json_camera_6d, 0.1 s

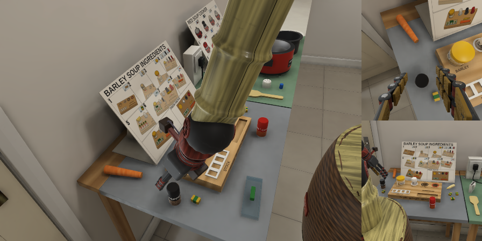R -25 147 631, -26 48 84, 72 -49 50, 62. Camera 618, -9 -78 -62
{"arm": {"position": [-0.025, 0.147, 0.631], "rotation": [-0.649, -0.730, 0.215, 0.715, -0.490, 0.498], "gripper": 0.062}}

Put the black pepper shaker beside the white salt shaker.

{"arm": {"position": [-0.025, 0.151, 0.635], "rotation": [-0.649, -0.730, 0.215, 0.715, -0.490, 0.498], "gripper": 0.062}}
